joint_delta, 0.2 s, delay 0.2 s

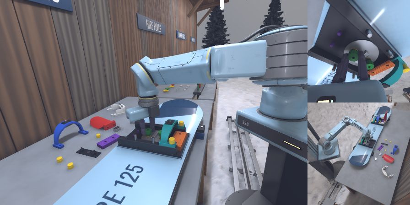R joints -37 79 -85 96 49 100 166, 604 -50 78, 0 -1 -100, -97 -25 1, 24. Torso joints 567. Base. Camera 715 425 325, -25 -92 -30, -96 28 -7

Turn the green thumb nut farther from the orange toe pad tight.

R502502499498500503508515 B500500500
